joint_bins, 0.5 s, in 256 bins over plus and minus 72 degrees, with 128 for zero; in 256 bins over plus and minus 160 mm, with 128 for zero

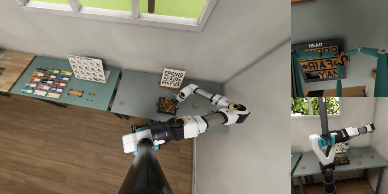R joints 41 97 -73 116 -101 60 -5, 286 -447 50, 0 -1 -100, -88 -47 1, 43, tips 0 -26 172, 25 13 173, -25 13 173. Torso joints 461. Base. Camera 30 -26 1121, 36 -8 -93, -24 -97 -1

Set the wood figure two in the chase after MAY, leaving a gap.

128 105 131 150 107 149 126 40 128 128 128 128 128 128 128 128 128 128 128 128 128
